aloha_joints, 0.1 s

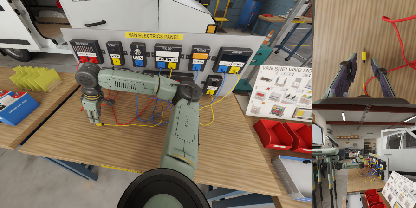R joints 15 90 -75 115 95 -88 6, 541 356 77, -3 26 -97, 100 9 0, 36. Torso joints 600. Base. Head 8 46. Camera 236 12 530, 69 10 -72, 15 -99 0
[0.254, 1.574, -1.315, 2.011, 1.660, -1.538, 0.109, 0.30, 0.600, 0.000, 0.000, 0.000, 0.146, 0.802]

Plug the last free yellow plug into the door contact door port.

[0.262, 1.551, -1.356, 2.025, 1.624, -1.511, 0.107, 0.23, 0.604, 0.000, 0.000, 0.000, 0.146, 0.802]
